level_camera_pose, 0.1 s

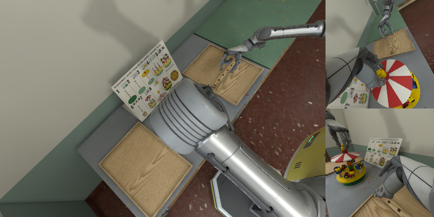R 263 839 651, -31 75 -58, -95 -17 27, 29, tips 13 20 134, 17 81 136, 7 47 80, -11 43 71. L 52 762 425, 3 100 -2, -31 -1 -95, 33, tips 15 -26 134, 26 -75 135, 7 -75 135, -11 -43 71. Base. Camera 1013, -11 89 45, 99 13 0
R566710413469575442405483527029t500500500i500500500m500500500r500500500 L513691356503600498469499405033t500500500i500500500m500500500r500500500 B500500500

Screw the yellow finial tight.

R566710413469575442405483527028r500500499 L513691356503600498469499405026t501496500i500503500m500504500
